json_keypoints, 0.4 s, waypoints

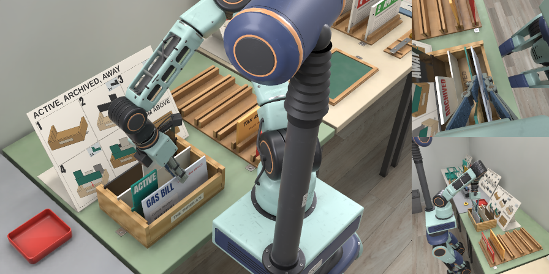R 315 67 122, -10 -41 -91, -99 -1 11, 13. Base. Camera -480 765 1237, 52 -52 -68, -71 -70 0
{"arm": {"points": [326.9, 116.0, 230.9, 331.1, 67.0, 120.3, 298.3, 66.8, 124.0]}, "base": [0.0, 0.0, 0.000]}

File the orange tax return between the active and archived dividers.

{"arm": {"points": [332.5, 64.1, 295.5, 345.8, 14.4, 184.3, 296.1, 14.1, 189.7]}, "base": [-0.1, -0.1, 0.000]}
